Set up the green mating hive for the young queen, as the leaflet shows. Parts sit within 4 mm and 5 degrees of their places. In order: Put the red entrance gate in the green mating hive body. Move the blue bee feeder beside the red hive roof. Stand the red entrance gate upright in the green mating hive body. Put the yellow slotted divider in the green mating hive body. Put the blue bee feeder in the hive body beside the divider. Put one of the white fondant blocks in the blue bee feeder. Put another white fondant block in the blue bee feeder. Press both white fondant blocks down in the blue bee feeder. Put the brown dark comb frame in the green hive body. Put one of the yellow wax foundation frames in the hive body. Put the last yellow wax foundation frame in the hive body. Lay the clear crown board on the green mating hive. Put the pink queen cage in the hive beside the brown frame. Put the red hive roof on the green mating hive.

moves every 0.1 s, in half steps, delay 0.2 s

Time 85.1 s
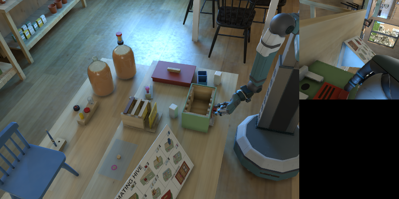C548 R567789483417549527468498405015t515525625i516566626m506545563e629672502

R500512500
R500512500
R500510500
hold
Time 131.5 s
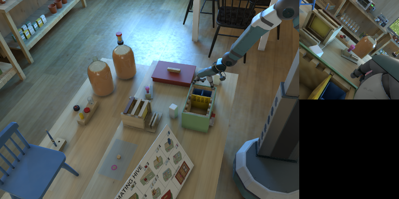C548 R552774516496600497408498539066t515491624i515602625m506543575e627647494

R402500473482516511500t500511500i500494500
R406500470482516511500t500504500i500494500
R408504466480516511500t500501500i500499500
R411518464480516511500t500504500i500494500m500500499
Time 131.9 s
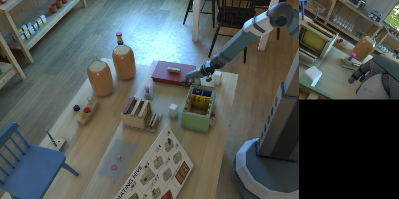C548 R533774511488598485413497550045t515506625i515588625m506544575e621654492

R416534464482514510500t500503500i500498500
R430554470485512509500t500505500i500493500
R449566477489508506500t500501500i500501500
R474548486494506504500m500500501
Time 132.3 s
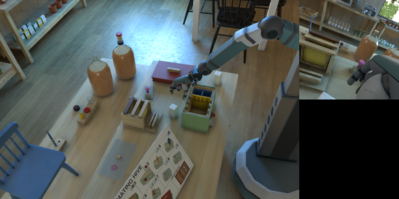C548 R515778504480595474419499559040t515509625i515584625m506544574e613666489

R492518494498502504500
Ri500501500
hold
R502506501
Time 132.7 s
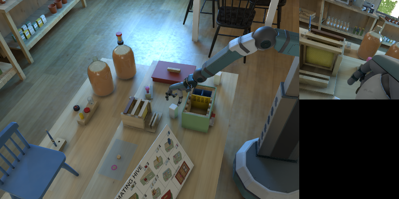C548 R510786501477593471421500561039t515510625i515584625m506544575e609678488

R500528500
R503550499
R501550498
R500538500
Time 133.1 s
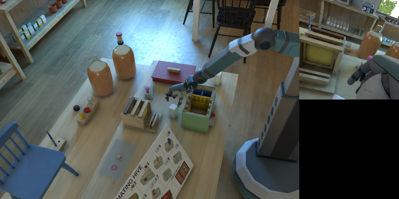C548 R510790501477593471421500561039t515510625i515584625m506544575e609679488

R500524500
R502518501
hold
hold
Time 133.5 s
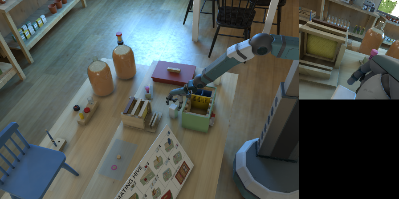C548 R510797501477593471421500561039t515510625i515584625m506544575e608686489

hold
hold
Rt500504500i500495500
hold
Rt500504500i500495500
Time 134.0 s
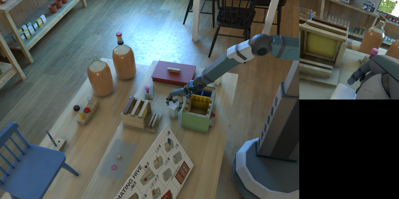C548 R510798501477593471421500561039t515510625i515584625m506544575e607687489

Rt500503500i500495500
Rt500503500i500495500
Rt500503500i500495500
Rt500504500i500495500
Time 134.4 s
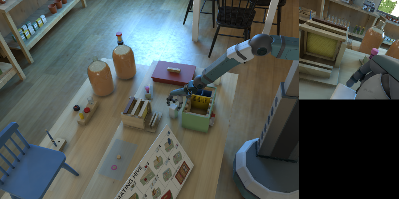C548 R510798501477593471421500561031t515514625i515578625m506544575e607687489

Rt500504500i500495500
Rt500505500i500495500
Rt500505500i500495500
Rt500501500i500499500
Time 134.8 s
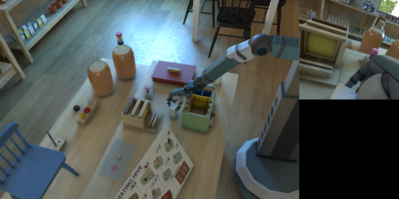C548 R510798501477593471421500561024t515519625i516572625m506544575e607687489

Rt500505499i500495499m500500498
Rt500508498i500492498m500500497
Rm500500497
Rt501509498i501491498m500500497
Rt501509499m500500497
R500496500m500500497
R500486500m500500497
R500472500
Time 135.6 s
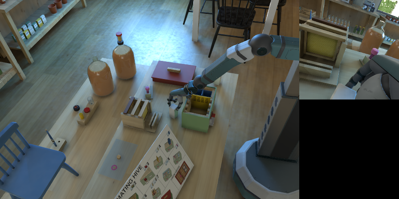C548 R510798501477593471421500561022t515520624i515570625m506544570e607687489

R501458498m500500497
R502440492501498498500
R499418484m500500497
R500406476500496500500
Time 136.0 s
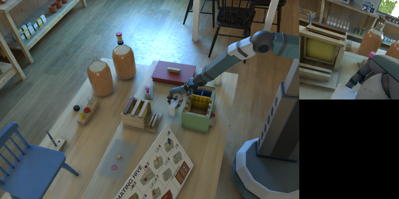C548 R510792501477593471421500561022t515520624i515570625m506544566e608683489

R502400468500496500500m500501498
R504400458500494500500
R504406447500492500500
R505420432500488500500
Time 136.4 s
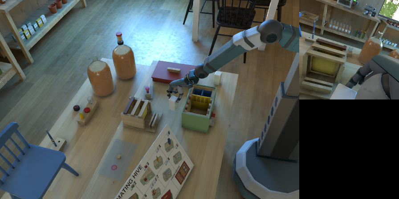C548 R510772496478593470419500559022t515520624i515570625m506544564e612669486

R507434417501486498500
R513452405501484498500
R516468397498484499500
R520482393498484499500
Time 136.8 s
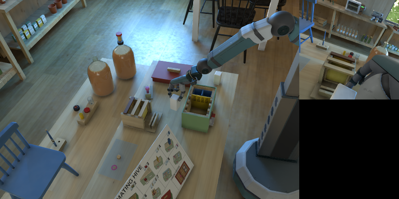C548 R512757481481593469415500552023t515520624i515570625m506545563e617656480

R525490393500484500500
R529496394500482500500
R531498393500482500500
R533498394500482500500
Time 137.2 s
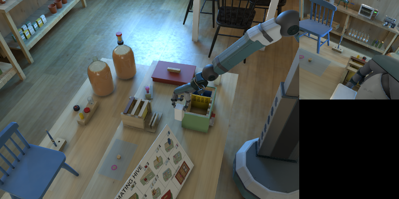C548 R517754460484593467409500542023t515520624i515570625m506545563e620650471

R538498394498482499500
R533498418498486499500
R517498457
hold
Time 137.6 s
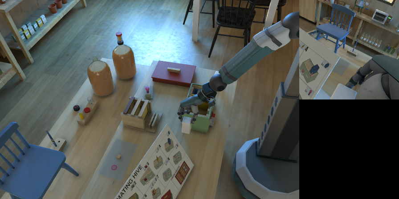C548 R524754439489593465405500530023t515520624i515570625m506545563e623647462

hold
hold
hold
R501498498
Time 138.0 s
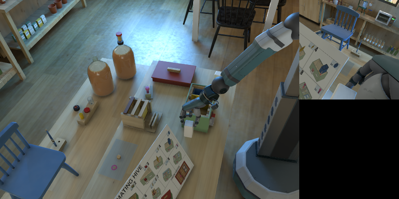C548 R525754436490593465404500529023t515520624i515570625m506545563e624647460

R501500498
hold
hold
hold
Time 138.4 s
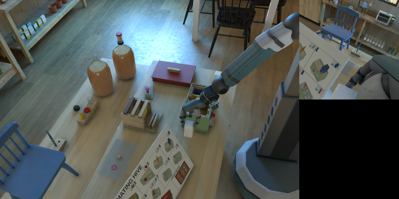C548 R525754436490593465404500528023t515520624i515570625m506545563e624647460

R515496458499494502500
R529494423497488503500
R526496435
hold
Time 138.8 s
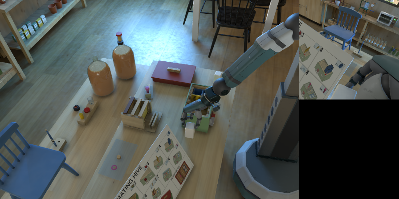C548 R527754431490593464403500526023t515520624i515570625m506545563e624646459

R501498498
hold
hold
B494500499
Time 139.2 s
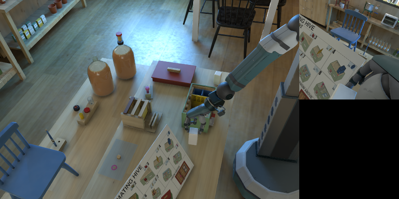C548 R529754425490592463403499523023t515520624i515570625m506545563e625646456

B484500497
B472500495
B461500493
B451500491
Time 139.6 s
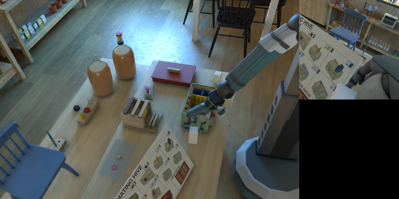C548 R530754429490592463403499524023t515520624i515570625m506545563e626646459

B443501489
B437501488
B433501488
B431501489
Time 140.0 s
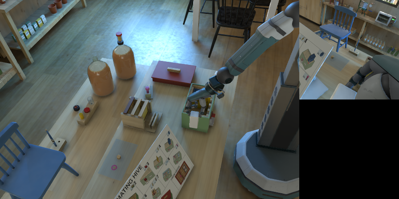C548 R533754454489592463404499526023t515520624i515570625m506545563e630646479

B431501488
B432501489
R500498500 B437501490
B443501491
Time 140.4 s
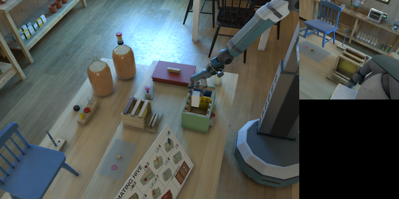C548 R540754487488592463404499530023t515520624i515570625m506545563e637646508

B451500493
B461500494
B472500495
Rt500509499m500500499 B484500496
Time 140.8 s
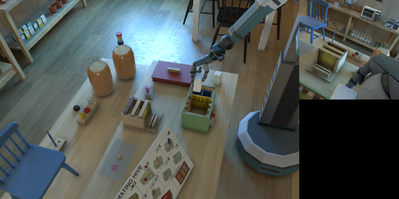C548 R546753513487592464405499532023t515520624i515570625m506545563e643646533

hold
hold
hold
hold
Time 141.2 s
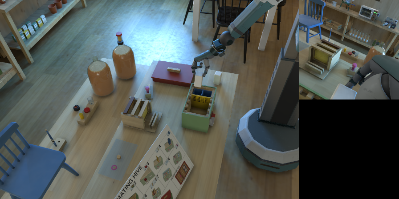C548 R547753520487592464406499533023t515520625i515570625m506545563e646646541

hold
hold
hold
R501518498
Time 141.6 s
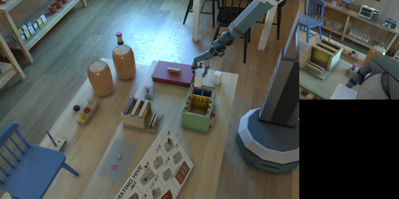C548 R547753520487592464406499533023t514520625i515570625m506545563e645646541

R501534498
R501538498
R498526499
R500512500
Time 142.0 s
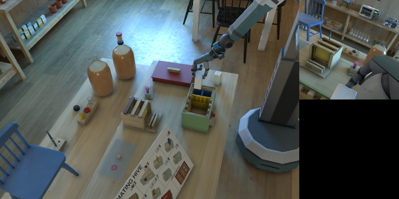C548 R547758519487592464405499533023t514520625i515570625m506545563e644648541

R502502501
hold
hold
hold
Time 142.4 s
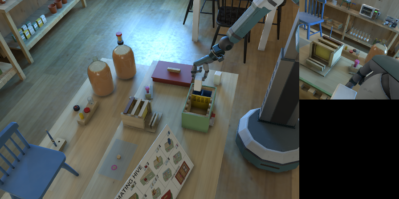C548 R547761519487592464405499533023t514520625i515570625m506545563e642650540

hold
hold
hold
hold
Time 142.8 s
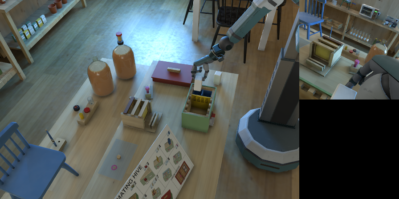C548 R547761519487592464405499533023t514520625i515570625m506545563e642650541

R501506503501500498500
R501514503500500496500
R500518500
R500518500
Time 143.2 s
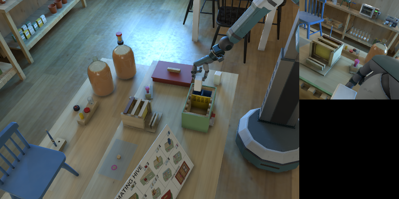C548 R547762520488592464405500533023t514520625i515570625m506545563e642650541

R500518500
R500518500
R500518500
R502518501
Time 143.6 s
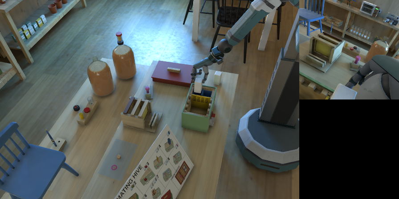C548 R547766520489593464406501533023t514520625i515570625m506545563e641653540

R502514501
R502512501
R500508500
hold
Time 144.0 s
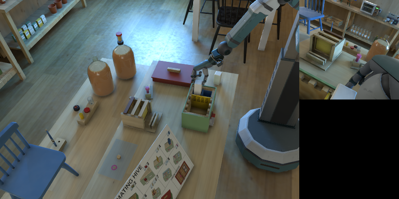C548 R547769520489593464406501533023t514520625i515570625m506545563e639655540

hold
hold
R502514501
R500532500499500502500
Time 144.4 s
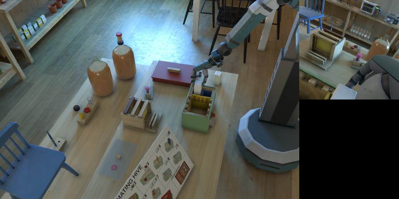C548 R547770520489593464406501533023t514520625i515570625m506545563e639656540

R500548500500500504500
R501552498
R503544499
R500528500499500502500
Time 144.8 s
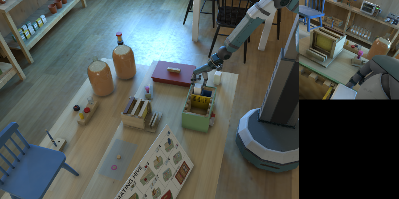C548 R547777520487592464406500533023t514520625i515570625m506545563e636660540

R500514500t502509498i501492499
hold
hold
hold
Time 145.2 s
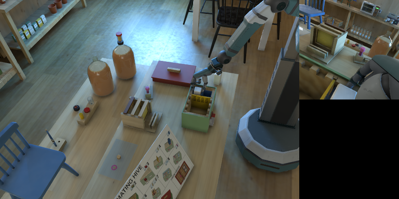C548 R547783519486592464406499533022t515520625i515571625m506545563e634665539

Rt500504499i500496499
Rt499500500i500499500
Rt500498500i500502500
Rt500496500i500505500
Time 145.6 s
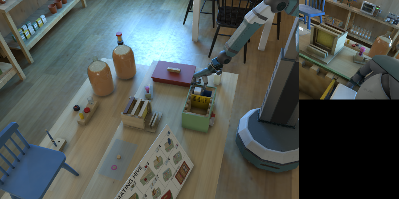C548 R547783519486592464406499533023t515520624i515571626m506545563e634665539

Rt500495500i500508500m500499503
Rt500497500i500509500m500499507
Ri500509500m500499509
Ri500510500
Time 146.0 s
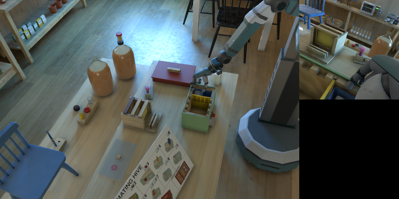C548 R547783519486592464406499533028t515515624i515573625m506544564e634665539

Rm500500505
Ri499510500
R497496501i499511500
R497488501i499511500m500500501
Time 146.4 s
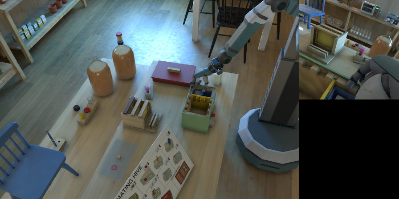C548 R547783519486592464406499533029t515515624i516575625m506543573e634665539

R500472500t501495500i500505500
R502456501
R510450516503500499500t500495500i500499500
R524454544504502500500
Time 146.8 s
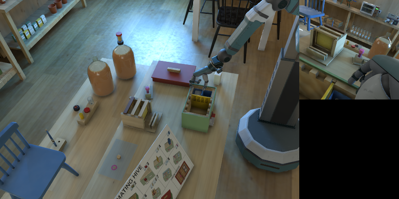C548 R547779519486592464406499533037t515513624i515586625m506543574e635663539

R541472569505506498500
R553496586506508496500
R560514589506508496500
R563522588506508496500
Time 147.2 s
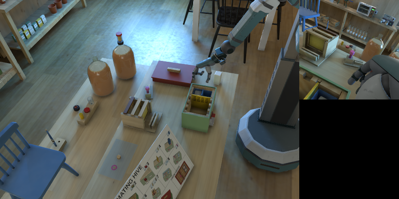C548 R553771530486593467406498535040t515509624i515585625m506543574e640654543

R566522585507508494500
R571522585507508494500
R574520582509508495500
R578522580508508497500
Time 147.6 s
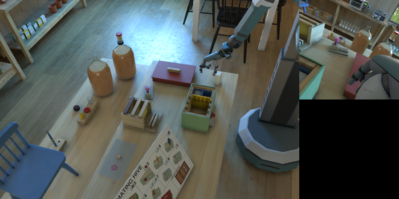C548 R566775547487595472409499541040t515509624i515585625m506543574e642649551

R575530572506508496500
R566546559504508495500
R547546541504506495500
R523528522
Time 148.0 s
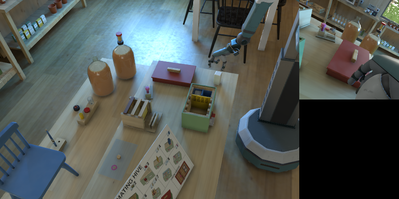C548 R582781563487597477411499546040t515509624i515585625m506543574e644648559

hold
hold
hold
R498526499
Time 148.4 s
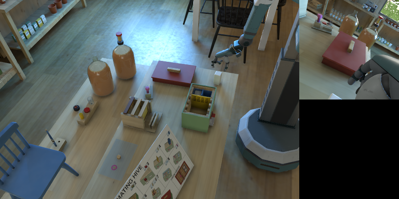C548 R586786567488597479412500547040t515509624i515585625m506543574e642651563

R499550497
R499552497
R500536500500500500500
R500524500
